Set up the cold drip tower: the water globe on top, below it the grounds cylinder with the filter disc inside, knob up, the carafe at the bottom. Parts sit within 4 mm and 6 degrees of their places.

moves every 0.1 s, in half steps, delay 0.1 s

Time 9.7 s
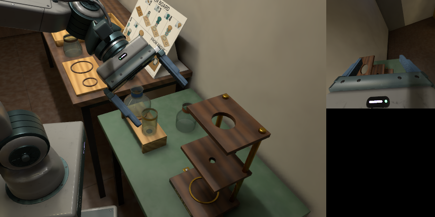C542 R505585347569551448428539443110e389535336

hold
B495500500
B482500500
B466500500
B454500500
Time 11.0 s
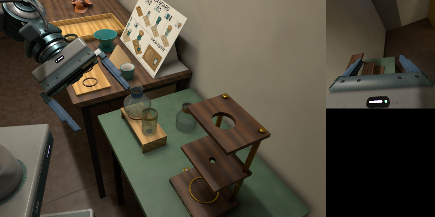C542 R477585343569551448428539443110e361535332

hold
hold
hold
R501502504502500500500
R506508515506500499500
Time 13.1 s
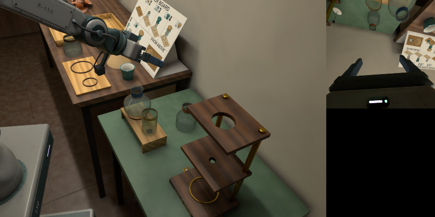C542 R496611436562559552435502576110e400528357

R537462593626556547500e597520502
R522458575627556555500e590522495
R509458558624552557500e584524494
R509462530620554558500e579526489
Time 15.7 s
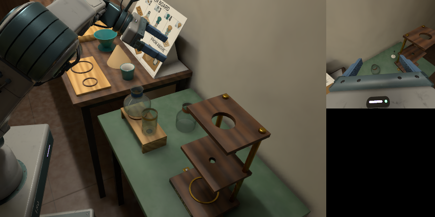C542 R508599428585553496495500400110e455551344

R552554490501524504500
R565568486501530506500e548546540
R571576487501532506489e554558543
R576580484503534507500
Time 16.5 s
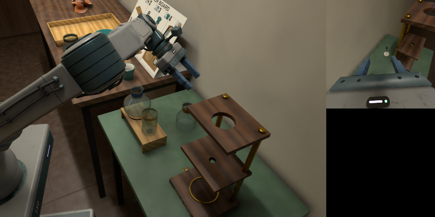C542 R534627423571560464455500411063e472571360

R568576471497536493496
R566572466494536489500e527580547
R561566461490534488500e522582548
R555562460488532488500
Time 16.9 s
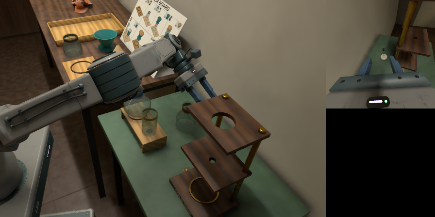C542 R549644417561556445433500426052e479587371

R551558460486530488500
R545552461488524488500
R538546464489518490497
R527532470493510495500
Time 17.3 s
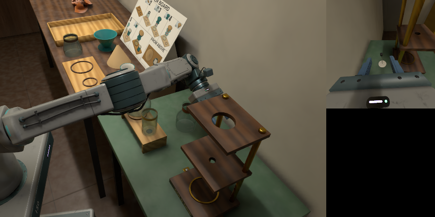C542 R560657408551546427418500442052e481604381

R518522479496504497500
R508508487
R503504494
hold
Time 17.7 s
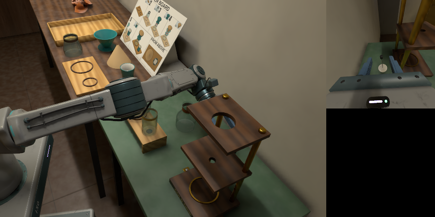C542 R564662403549542423416500446049e482610383

hold
hold
R506508491
R511518482
R517532468
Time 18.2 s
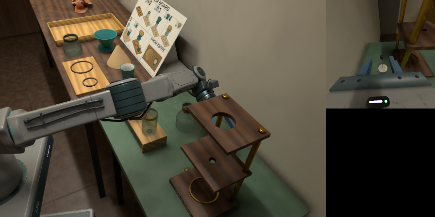C542 R565663402549542423416500446049e482610383

R520538463
R525540460
R525536461
R519526471
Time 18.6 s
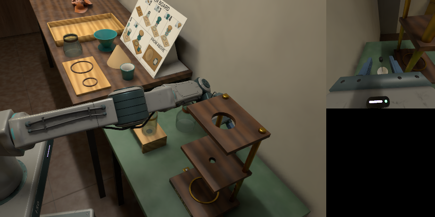C542 R569671394549542423416500446049e484615379

R511516482
hold
R500502498
R500500500500500500460
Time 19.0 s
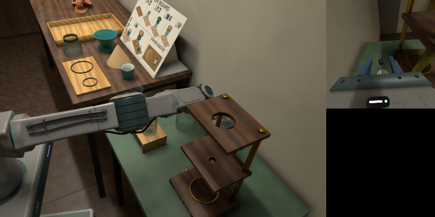C542 R571674391549542423416500446049e484617378

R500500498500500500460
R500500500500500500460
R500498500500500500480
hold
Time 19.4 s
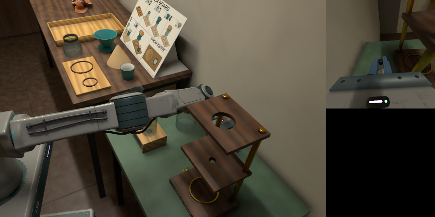C542 R571674391549542423416500446012e484617378

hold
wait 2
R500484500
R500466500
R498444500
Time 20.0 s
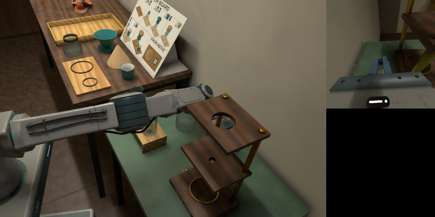C542 R571673391549542423416500446012e484617378

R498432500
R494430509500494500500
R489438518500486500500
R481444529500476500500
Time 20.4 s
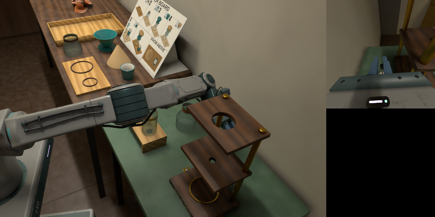C542 R571660392550542424417500445005e484607375

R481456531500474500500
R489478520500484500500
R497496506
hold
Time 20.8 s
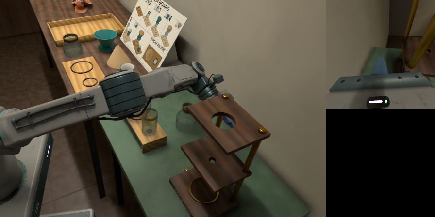C542 R567651397561542433426500433000e483596370

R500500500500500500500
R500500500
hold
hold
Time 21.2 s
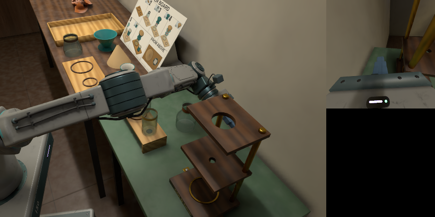C542 R568651397561542433426500433000e483596370

R497506504504502503500
R492514509505504505513
R487526518509508508500
R484532526511514510540
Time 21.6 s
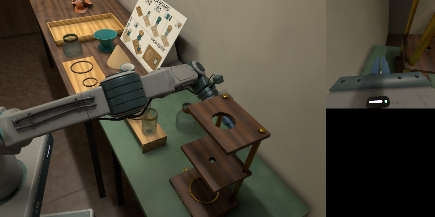C542 R567653398559545433425500434013e483597370

R481534529511516508534
R482532525509516506508
R485526516505514505500
R492520509504510503500
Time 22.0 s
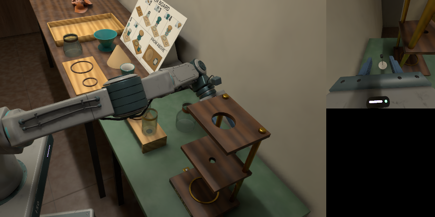C542 R563660404548553430418500443050e483603377

R500516500
R505510493502502500500
R505506493
hold
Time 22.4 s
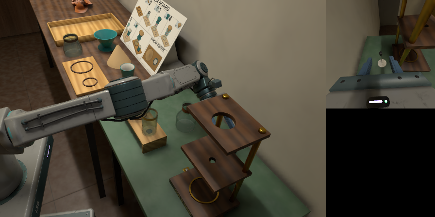C542 R563663404545554429416500446050e483607379

hold
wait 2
R506508491
R511516480
R522528467
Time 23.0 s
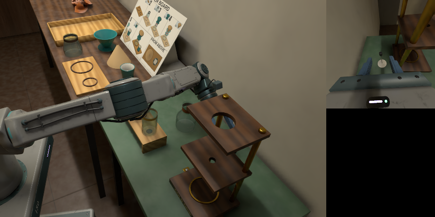C542 R564665402545554429416500446050e483607379

R527534460
R527536458
R522532463
R517524472
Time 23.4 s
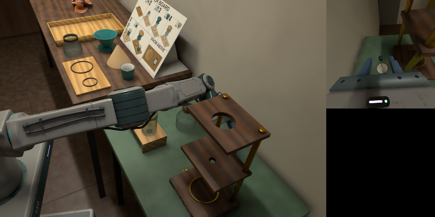C542 R569672394545554429416500446050e484611375

R511516482
R506508491
R502502498
hold
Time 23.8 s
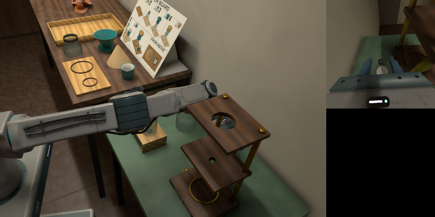C542 R571675391545555429416500446050e485614374

R500500500500500500460
R500500500500500500460
R500500500500500500470
hold
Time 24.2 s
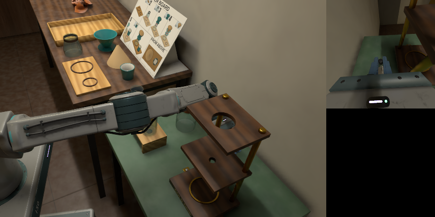C542 R571675391545554429416500446012e485614374

hold
hold
R500482500
R500464500
R498446500
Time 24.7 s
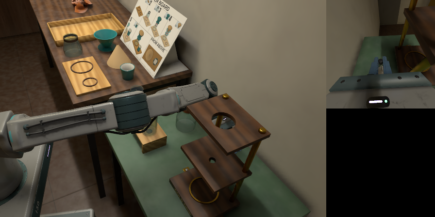C542 R571672391545554429416500446012e485613374

R498438500
R493438507500496500500
R485446516498490500500
R472448532498482500500
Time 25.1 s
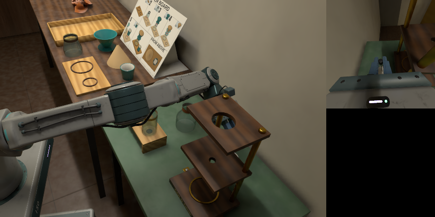C542 R570660392547554431417500444012e484605372

R460446544500474500500
R451446549500468500500e486432463
R450452544500466502500
R451460537500464502500
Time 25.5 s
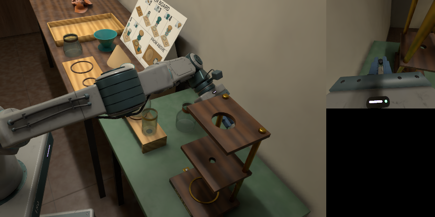C542 R562649401560554441430500429012e482591366

R451466526500462500500
R453472513500462500500
R457478505500462502500
R459482503500462502500
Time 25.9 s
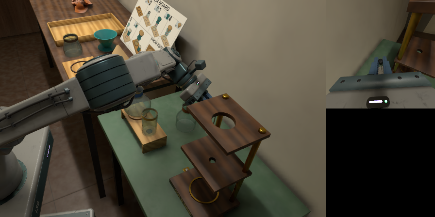C542 R551642406574554460452500412012e477578356

R459482503500460500500e472458437
R461480504500460500500
R461480506500460502500
R461482504500462502500
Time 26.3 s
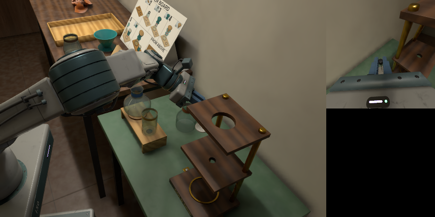C542 R543638407582554483480500402012e471568343

R460484499500462500500
R457488493500460500500
R455490489500460500500e457478428
R454494484500460500500e456484424
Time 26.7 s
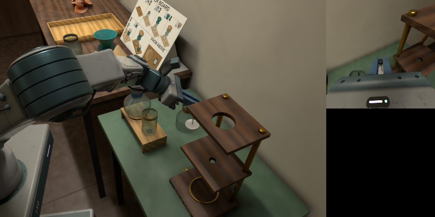C542 R534635407584554507509500400012e462561330

R454494482500460502500e452488425
R453494480498460502500
R451496478500462500500
R449498477500462500500
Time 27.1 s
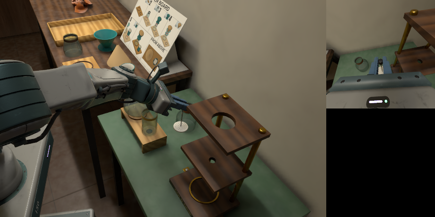C542 R523633403578555531537500407012e452558315

R449498477500460500500
R452498482500462500500
R456498487500468500500
R464500494500476502500
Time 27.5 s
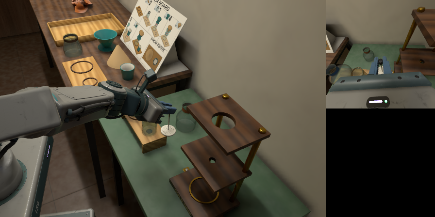C542 R513632399567554551561500421012e440558301

R472500499500482502500
R482500511500490500500
R489500516
R496502513
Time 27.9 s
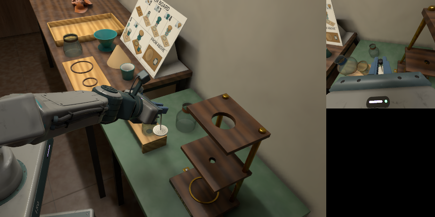C542 R507632399561554558569500428012e435557297

hold
hold
hold
R500500498500498500500
hold
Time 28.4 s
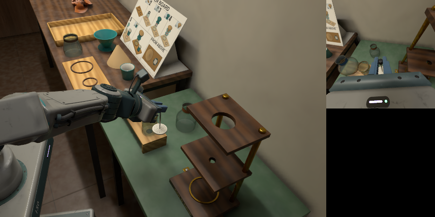C542 R507632401561554558569500428012e437558298

hold
hold
R496498513
R489496529
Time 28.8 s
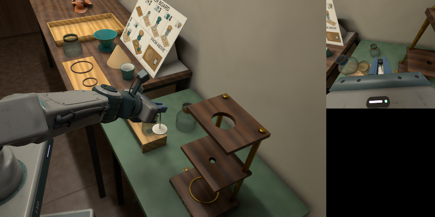C542 R507632400560554558570500428012e436558297

R483496544
R479496551
R479498555
R479498555
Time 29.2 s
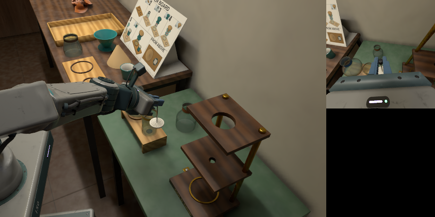C542 R504632408560554558570500428012e441557302

R479498555
R479500551502500500500
R483506542
R487514530
